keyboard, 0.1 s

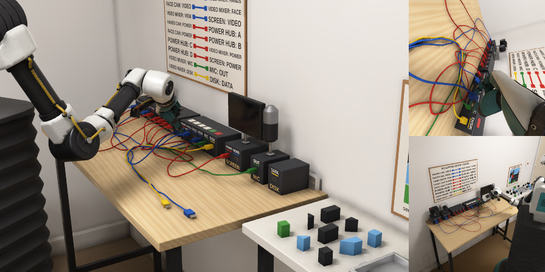R -94 500 1620, 50 83 22, -42 1 91, 7, tips 15 32 124, 15 62 125, 6 45 63, -10 43 56, -22 41 51. Base. Camera 600, -1 31 95, 100 3 0

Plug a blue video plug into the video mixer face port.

> d2 f10 w21 q1 x7
